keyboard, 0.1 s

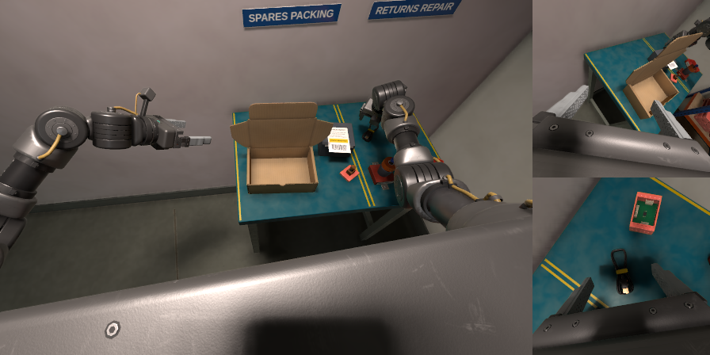R 419 671 618, 27 91 32, 81 -4 -58, 102. L -208 514 439, 59 63 51, 75 -17 -64, 110. Base. Camera 741, 0 87 49, 100 0 0

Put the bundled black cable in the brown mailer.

R> d2 f11 w3 e1 x33
